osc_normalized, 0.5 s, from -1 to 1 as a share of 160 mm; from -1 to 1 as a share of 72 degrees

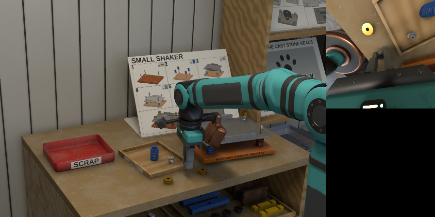R 586 -136 51, 0 -1 -100, 87 -50 0, 17. Camera -315 905 762, 65 -67 -36, -71 -71 3

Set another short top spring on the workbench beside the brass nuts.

[0.004, 0.022, -0.164, 0.000, -0.001, -0.006, 1.00]
